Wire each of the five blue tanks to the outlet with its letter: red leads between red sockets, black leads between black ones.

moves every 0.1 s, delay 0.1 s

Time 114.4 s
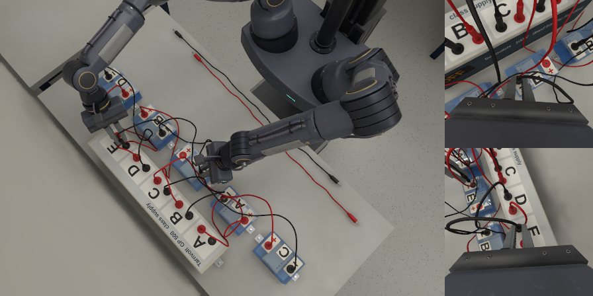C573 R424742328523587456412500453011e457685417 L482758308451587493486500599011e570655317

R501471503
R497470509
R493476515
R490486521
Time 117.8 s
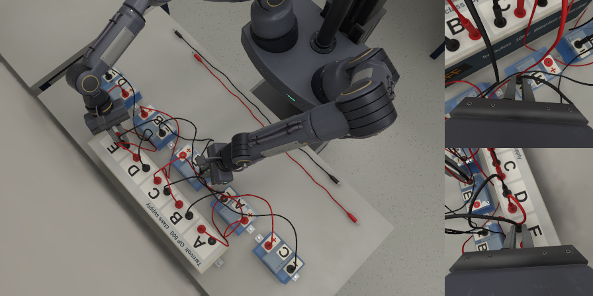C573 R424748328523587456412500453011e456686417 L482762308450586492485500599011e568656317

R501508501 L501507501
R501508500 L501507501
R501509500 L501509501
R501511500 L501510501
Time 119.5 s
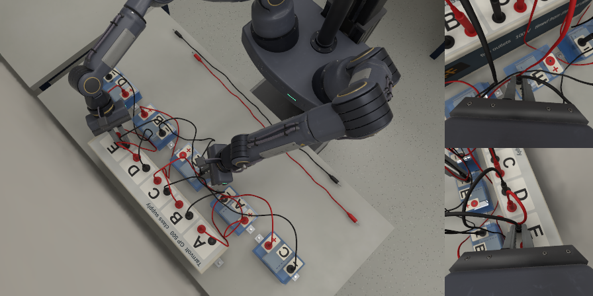C573 R424750328523586455412499453011e456688417 L482764307450586493486500599011e566657316

R501501500 L501503501
hold
hold
hold
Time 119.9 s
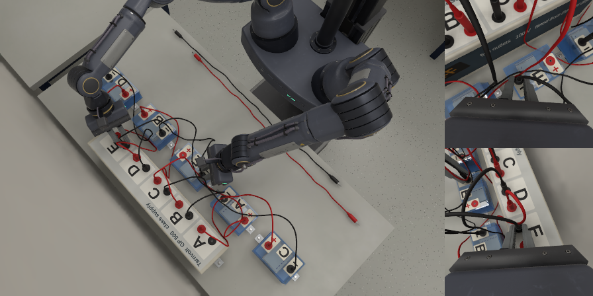C573 R424751328524586456412500453021e456688417 L482765307450586493486500599021e566657317

hold
R501497501 L503498501
R501493501 L504496501
R502485501 L507492501
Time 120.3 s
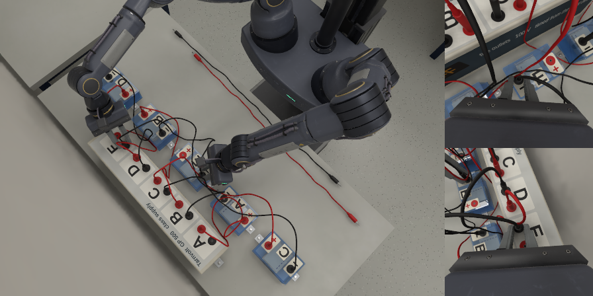C573 R424751328524587456412500453021e456687417 L482765308450587493486500599021e566657317

R503474502 L513485502
R504465503 L518479502
R511463510500500501500 L522473503500500499500
R518466517502499502500 L526467502499501497500
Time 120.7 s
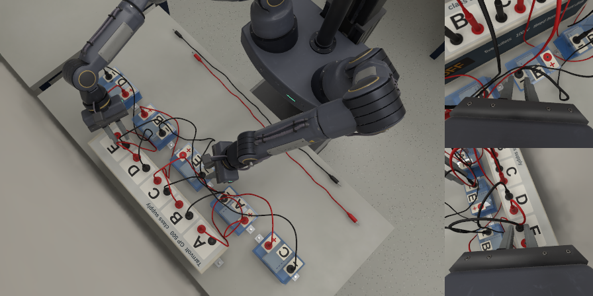C573 R425741329524587456412500453021e458682418 L487759308450586493486500599021e572653318

R524475527505499504500 L532464500497504493500
R528483532509499506500 L537464497496507487500
R528489535513498508500 L542465494494509482500
R528492536516497510500 L547465491492511478500
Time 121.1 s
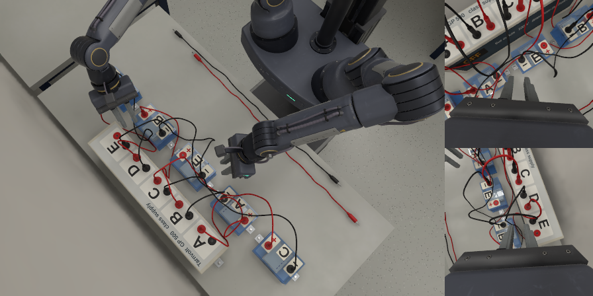C573 R434729339519591463412499452021e463667428 L501744308459591492491505599021e588645321

R527495537517498512500 L550468490491512476500
R527497537517498512500e523475509 L550474489492512476500
R528501540519497513500e522478507 L552485488491512476500
R529507542521497514500 L554496487491512476500
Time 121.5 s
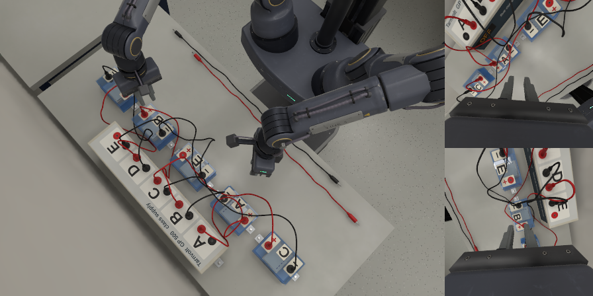C573 R446727355503599487414496448021e474653434 L522730304490598484513517598021e598640328

R531511543521497514500 L556506487491512476500
R533514545522497514500 L559513486491512475500
R532515545522497514500 L559515486491512475500
R532515544522497515500 L558516486491512475500
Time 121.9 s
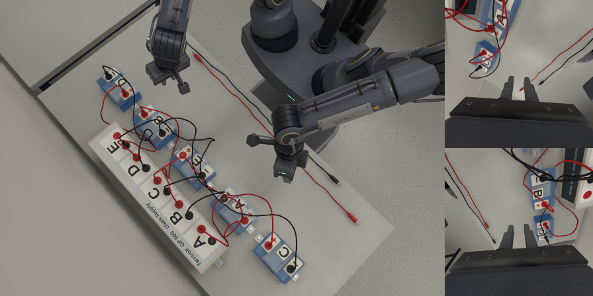C573 R459732374482597518418495443021e484645435 L546732298520593470537521590021e601638330

R532517543522497515500 L556518486490512476500
R531520542522497515500 L554520487490512476500
R529524540522497515500 L551523487491512476500
R527525537521497514500e495520447 L547526488492511477500
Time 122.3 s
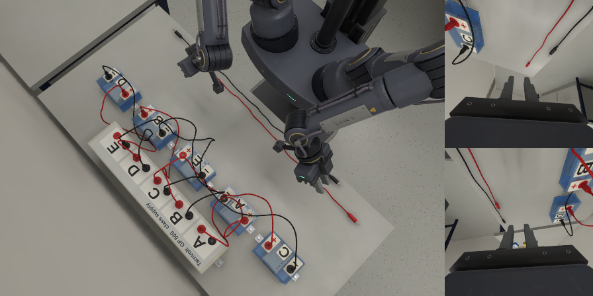C573 R473740393460579546422496438021e488644426 L571740292545576452560515579021e599639328

R523527532518498512500e495527443 L540529490492510480500e469523469
R518530528515499510500 L534531491493509484500
R510532519509500506500 L522533494496505490500
R504535512505500503500 L513535496498502495500
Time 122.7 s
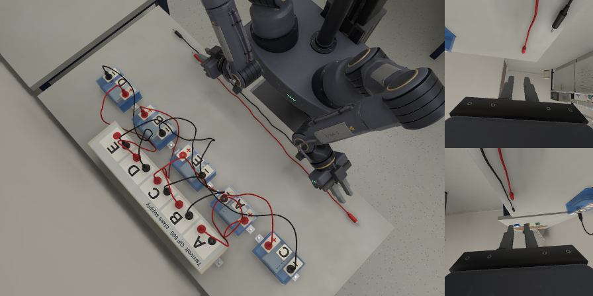C573 R483752407444554563425499434021e487655402 L589752287556554437574503567021e586649316

R500535507 L507534497
R499533504 L504532498
R499523503 L502523499500500500500
R499515503 L501515500
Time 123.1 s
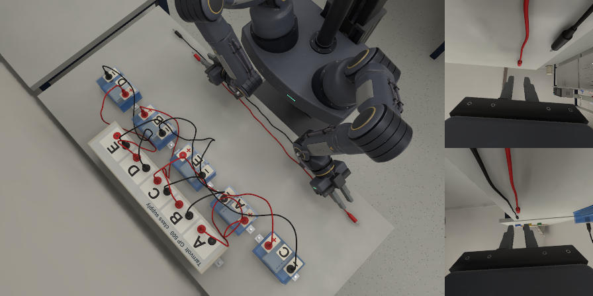C573 R483767411443550565425500434021e485669388 L593768285557550435575500566021e575664305

R499508502 L501507500
R500502501
hold
hold
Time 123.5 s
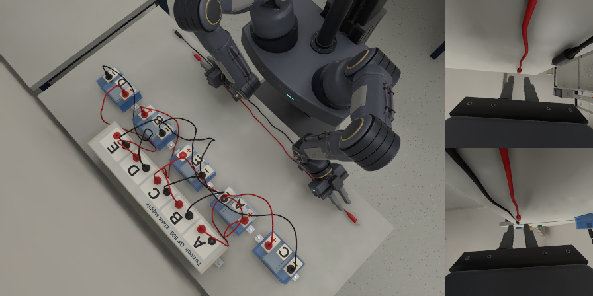C573 R483771411443550565425500434021e484672386 L593772284557550435575500566021e572668303

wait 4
L500499501
hold
hold
R495502507500500500496 L506501495
R489505513e489504507 L512504488
R485506517 L515506484
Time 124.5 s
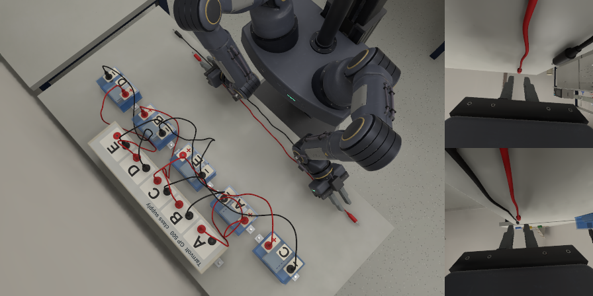C573 R482772412443550565425500434021e483672387 L594772283557550435575500566021e573668303

R484507519 L516507483
R488509515 L513508487500501500500
R492510509 L508509492
R494507503 L504506496
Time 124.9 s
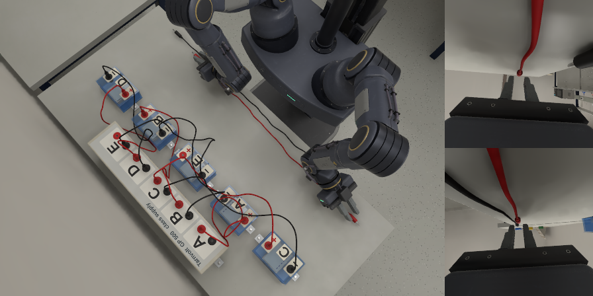C573 R475775419443550565425500434017e478674390 L600775276557550435575500566021e577670300

R495504499 L502503499
R497504499 L501504501
R499505500 L500505501
L500503501
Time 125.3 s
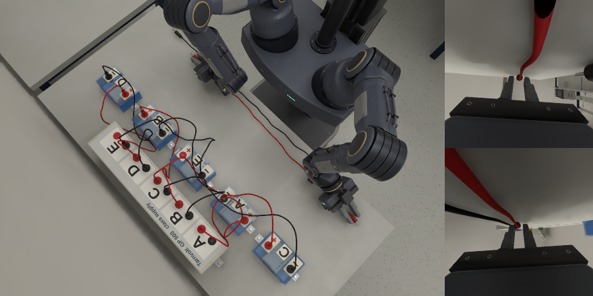C573 R473778419443550565425500434017e477677390 L601778275557550434576500565021e577672298

R500501501
hold
R500501501500500500483 L500502501501500501479
hold
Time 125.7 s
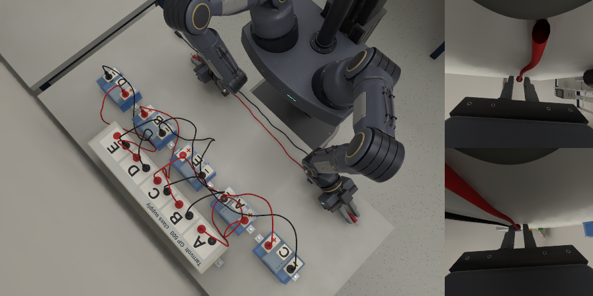C573 R473778419443550565425500434017e477677389 L601778275557549434576500565021e576673298

hold
hold
R501501501 L500502500
hold
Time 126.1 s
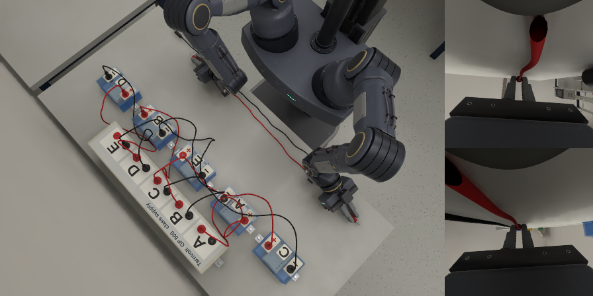C573 R473778419443550565425500434011e477678389 L601778275557550434576500565011e577673298

hold
hold
R501495501 L499496501
R502489500 L498490501
R501478497498500499500 L496478502500499501500e511479510
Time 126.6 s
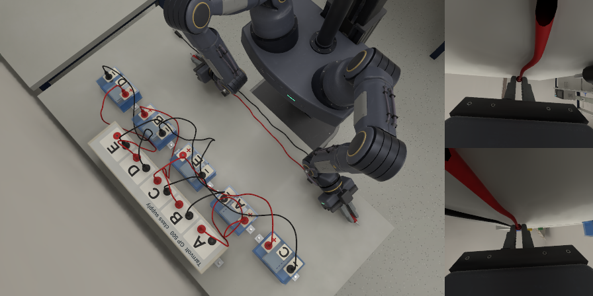C573 R473777419443550565425500434011e477677389 L601777275556550435576500565011e577672299

R497470493497501498500 L491470502500498502500
R490466487493502496500 L481464500501497506500
R483465480489503494500 L470463497502495509500
R476464474485503492500 L461463494503493512500
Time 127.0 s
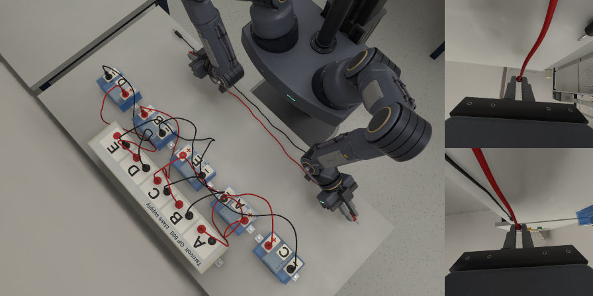C573 R470764414447558562423499436011e479662401 L594764275555555438573504568011e583659306

R471464470483504491500 L456464492504491514500
R469463469482504490500 L454463492505491516500
R470464468481504490500 L454463492504492516500
R471464468481504490500 L454464492504492515500
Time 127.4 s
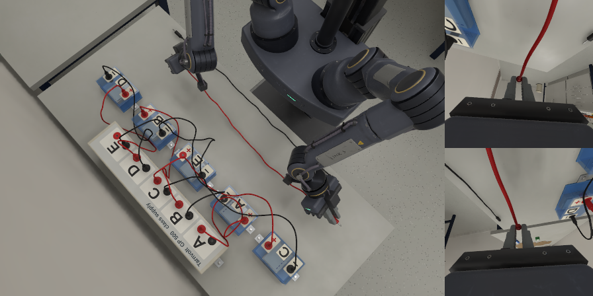C573 R458748401461579547419494442011e483647426 L575748271549570448561514578011e592647318

R470463467482503490500 L453464492504491515500
R470463466482503490500 L453464492504491515500
R471465467482504490500e492505510 L453466494504491515500
R471470466482504490500 L450471499504491516500
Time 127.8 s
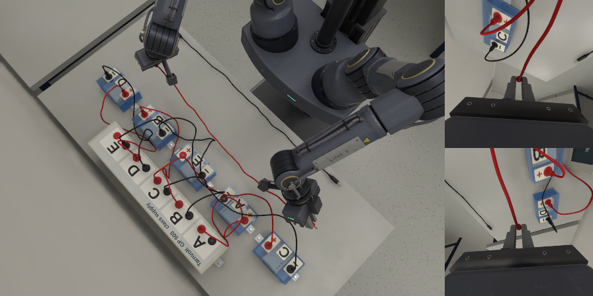C573 R444732386476594525415492449011e485644437 L554732268538583459546521586011e593644321

R471477465483504490500 L447477506504491516500
R472484463483504491500 L444484513504491517500
R473490462483504492500 L442490518504491517500e481509493
R474492463484503492500 L442492520504491517500
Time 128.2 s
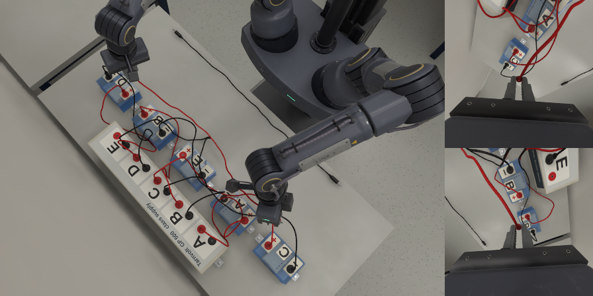C573 R431723369492600500410493456011e478649436 L529723271520593469528525593011e587646320

R474493462485503492500 L442493521505490517500
R475494463485504492500 L442494523505490517500
R477495465485504492500 L444496525505491517500
R483498471487503493500 L451501530504491517500
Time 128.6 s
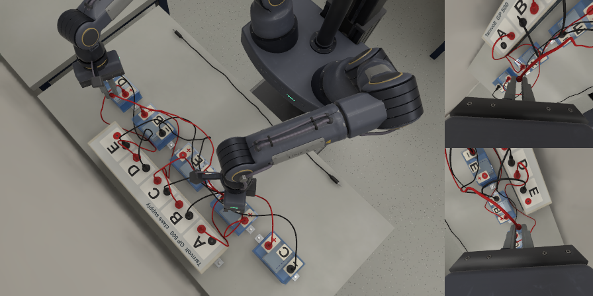C573 R420720353504597477407495462011e469660428 L503721280500597478508522597011e578650318

R490503476489502494500 L456508537504490518500
R497507483492502496500 L463515544505491517500
R501510487493502497500 L467518548505491517500
R503511488493502497500 L469520550504491517500
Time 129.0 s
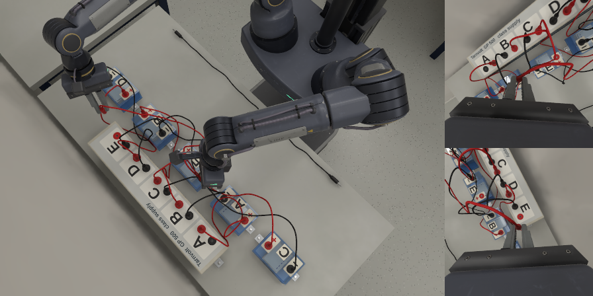C573 R416722343511592463406498466011e463669422 L484726298478596483488515598011e573650320

R503512488494501497500 L471520548504491517500e489499508
R503513489495501497500 L473522545505492515500
R503514490495501498500 L476524538504493513500
R502517494497501498500 L483528528503495510500
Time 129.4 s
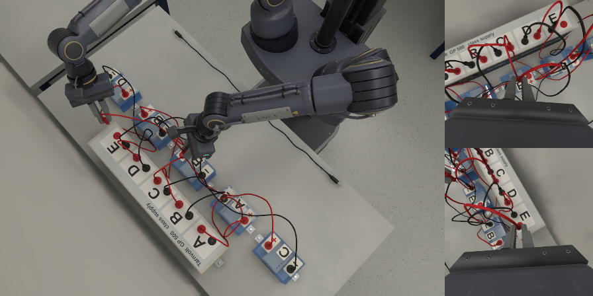C573 R416728338515588455405500468011e461673423 L471735318458590485473504596011e568649325

R502519497498501499500 L491532517502497506500
R502520498 L498534507
R502520500 L501531502500500501500
R501519500 L502525500
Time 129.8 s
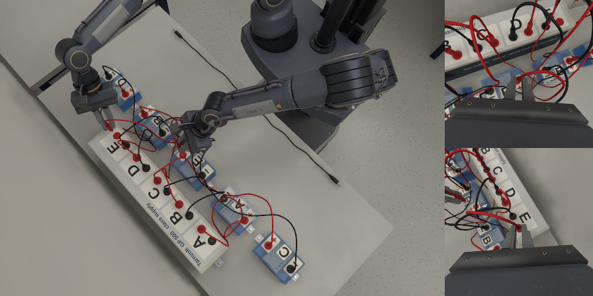C573 R417737336516586452405500469011e459676423 L467750324452587485469500595011e559652330

R501516501 L501519500
R501511501 L501512500
R502507501 L502507500
R502502500 L502503500
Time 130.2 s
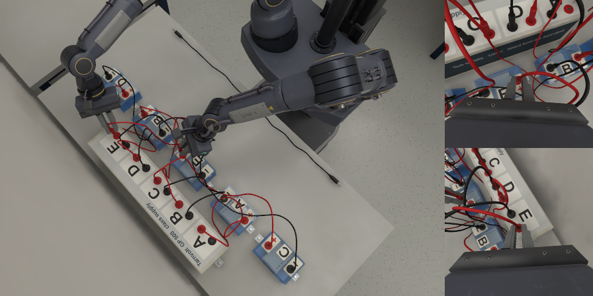C573 R417744336516586452405500469011e457679424 L467757324452586485469500595011e554654331

hold
hold
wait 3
L502499499
hold
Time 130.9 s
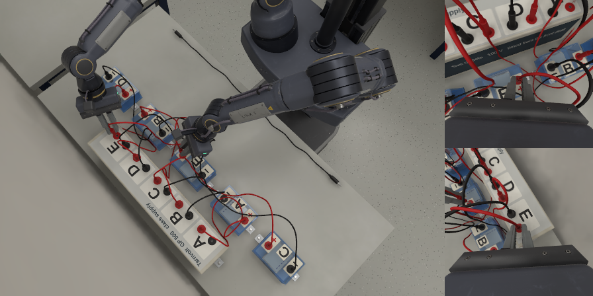C573 R417744336516587452405500469011e457679424 L467758324452586485469500595011e553654331

hold
hold
R502500500 L502501500
R502502500 L502503500
R501504500 L502504500
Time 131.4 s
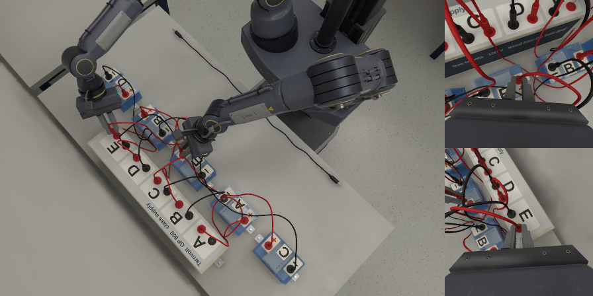C573 R417745336515586452405500469011e457679424 L467758324452586485469500595011e554654331

R501505500 L501504500
R501505500 L501505500
R502504501 L501505500
R502504501 L502505500
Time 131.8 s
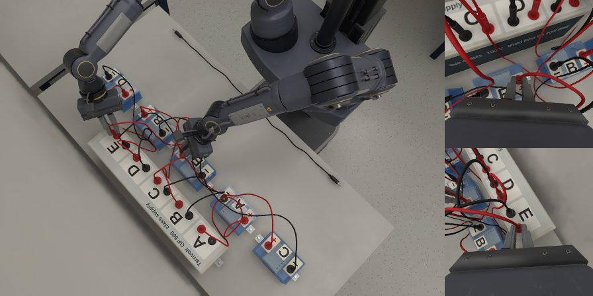C573 R417747336516586452405500469011e457680424 L467761324452586485469500595011e552655332

R501505500 L502506500
R501506500 L502507500
R501507500 L502508500
R502507500 L502507500
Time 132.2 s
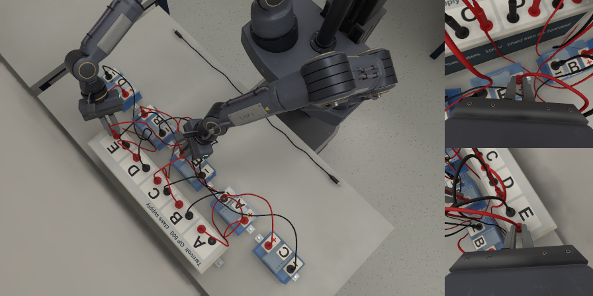C573 R417749336516586452405500469011e456681424 L467763324451586484469500595011e551656333

R502508500 L502509500
R501510500 L502510500
R501499500 L501499500500500500500
L501497500500500499500
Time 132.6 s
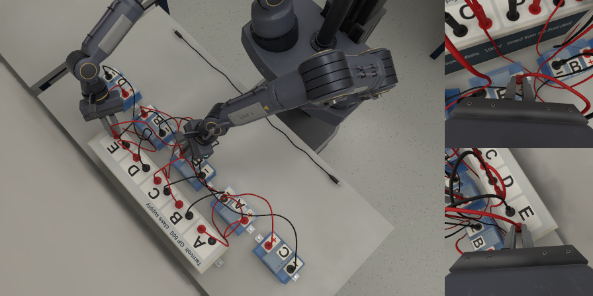C573 R417750336516586452405500469011e456682424 L467764324451586484469500595011e549656334

hold
hold
hold
hold
R502506500501500500500 L502504500500499499500
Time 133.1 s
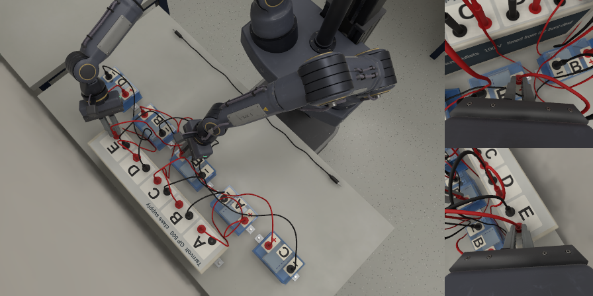C573 R417750336516587453405500469011e456681424 L467764324452586484469500595011e550656333

R502514501502500501500 L503511500501499498500
R502516501 L503513500501500498500
hold
hold
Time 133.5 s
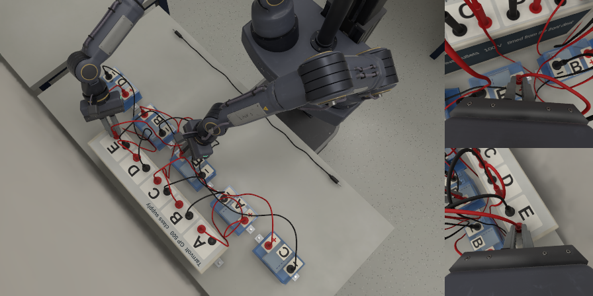C573 R417750336514587452405499469011e456682423 L467764324452586484469500595011e549657333

R502508500502499499500 L503507500501500499500
R502503500500499499510 L502503500500500500510
R502501500
L502502500
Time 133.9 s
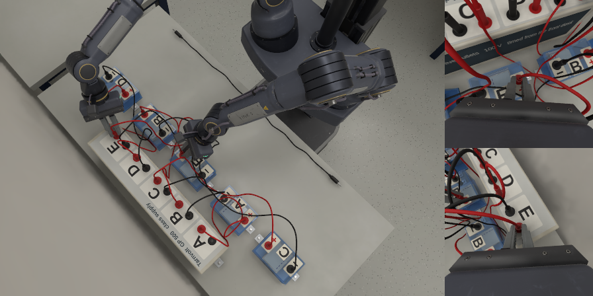C573 R417750336516586452405500468011e456682423 L467764324451586484469500595011e549657334

hold
hold
hold
R501497501
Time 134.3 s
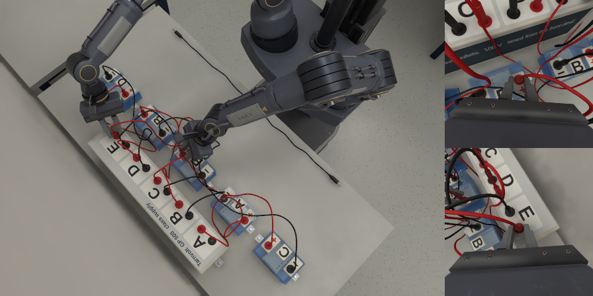C573 R417751336516586452405500468021e456682423 L467765324452586484469500595021e549657334

R501491500 L505496501
R501483500 L509491502
R503471501 L514483504
R506461504 L519476506
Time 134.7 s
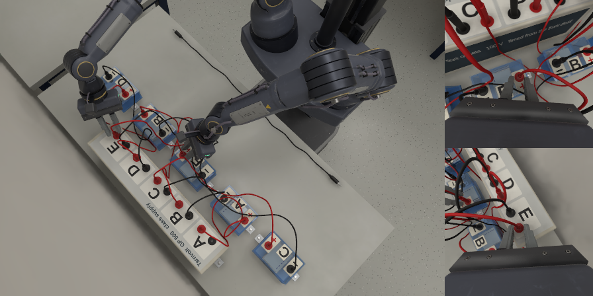C573 R417746336516586452405500468021e457680424 L469762324452586484469500595021e551655334

R513462512501500501500 L523470507500501499500
R520469521503499501500 L526466507499502497500
R524479531507498504500 L533465503498504491500
R525486538511497507500 L540464500496508485500
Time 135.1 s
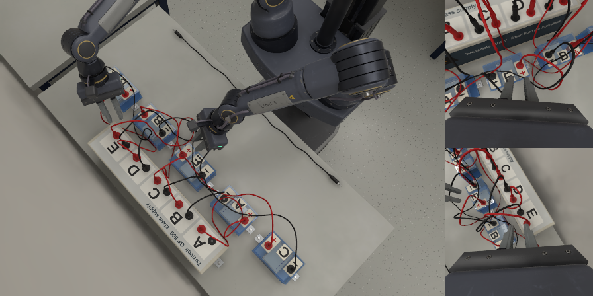C573 R423731343515588455405499468021e461670429 L480749327455588484471502596021e563646334

R524490541514497508500 L545465498495511480500
R522493542516496509500 L548467497495512477500
R521495543518495510500 L549470496494513476500
R522497546519495511500 L552473496494513475500
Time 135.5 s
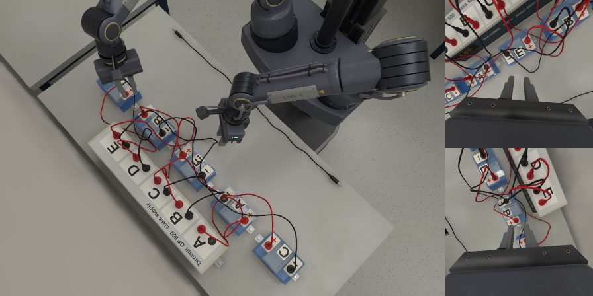C573 R433727361504597476408494462021e472655438 L499733326480596483489516598021e579641331

R523502548520495512500 L554486495494513475500
R524507549520495512500 L555499494494513475500
R524512551521494512500 L557509493494513475500
R525514553522494513500 L559513493494513475500
